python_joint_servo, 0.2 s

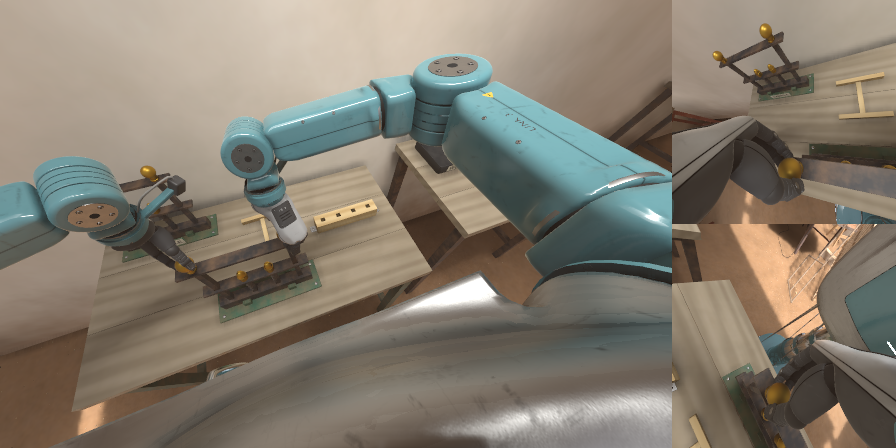R joints 89 12 -97 97 98 -85 -116, 373 -9 299, 36 19 -91, -86 -30 -41, 27, tips 14 21 125, 22 63 126, 4 64 125. L joints 79 49 -86 121 68 -98 113, 380 205 300, -34 -24 -91, -65 -64 41, 27, tips 16 -23 124, 22 -65 126, 4 -64 126. Torso joints 424. Base. Head -21 57. Camera 100 -24 727, 51 -19 -84, -35 -94 0
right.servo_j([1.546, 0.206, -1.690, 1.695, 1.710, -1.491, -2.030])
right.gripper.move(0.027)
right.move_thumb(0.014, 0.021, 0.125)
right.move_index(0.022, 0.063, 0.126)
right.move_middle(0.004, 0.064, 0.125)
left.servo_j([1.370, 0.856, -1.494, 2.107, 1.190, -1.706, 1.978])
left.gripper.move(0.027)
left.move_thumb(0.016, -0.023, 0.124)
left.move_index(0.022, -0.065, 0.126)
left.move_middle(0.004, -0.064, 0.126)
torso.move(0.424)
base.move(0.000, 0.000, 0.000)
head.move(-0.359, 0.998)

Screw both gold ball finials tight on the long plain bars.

right.servo_j([1.534, 0.228, -1.677, 1.710, 1.693, -1.388, -1.541])
right.gripper.move(0.012)
right.move_thumb(0.016, 0.031, 0.123)
right.move_index(0.021, 0.055, 0.124)
right.move_middle(0.004, 0.061, 0.124)
left.servo_j([1.398, 0.879, -1.530, 2.123, 1.150, -1.578, 1.485])
left.gripper.move(0.012)
left.move_thumb(0.016, -0.029, 0.123)
left.move_index(0.021, -0.060, 0.124)
left.move_middle(0.004, -0.061, 0.124)
head.move(-0.357, 0.998)
